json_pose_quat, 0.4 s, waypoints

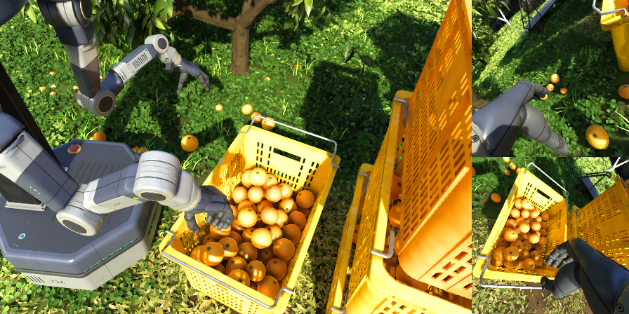R 497 -226 507, -4 -21 -98, 67 72 -18, 26, tips 16 27 124, 21 67 125, 4 69 125, -12 71 122, -28 73 109. L 326 492 340, 0 0 -100, -93 -36 0, 96, tips 15 12 123, 21 -106 124, 4 -106 125, -13 -107 122, -28 -104 102. Camera 587 -585 1139, -4 67 -74, 100 9 2
{"right": {"position": [0.497, -0.226, 0.507], "rotation": [0.019, 0.359, 0.927, -0.104], "gripper": 0.026, "thumb": [0.016, 0.027, 0.124], "index": [0.021, 0.067, 0.125], "middle": [0.004, 0.069, 0.125], "ring": [-0.012, 0.071, 0.122], "little": [-0.028, 0.073, 0.109]}, "left": {"position": [0.326, 0.492, 0.340], "rotation": [0.001, -0.825, 0.566, -0.001], "gripper": 0.096, "thumb": [0.015, 0.012, 0.123], "index": [0.021, -0.106, 0.124], "middle": [0.004, -0.106, 0.125], "ring": [-0.013, -0.107, 0.122], "little": [-0.028, -0.104, 0.102]}}

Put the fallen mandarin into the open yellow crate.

{"right": {"position": [0.501, -0.271, 0.487], "rotation": [0.025, 0.174, 0.974, -0.143], "gripper": 0.031, "thumb": [0.015, 0.024, 0.124], "index": [0.021, 0.071, 0.125], "middle": [0.004, 0.070, 0.125], "little": [-0.027, 0.073, 0.109]}, "left": {"position": [0.292, 0.461, 0.222], "rotation": [-0.001, -0.867, 0.498, 0.001]}}
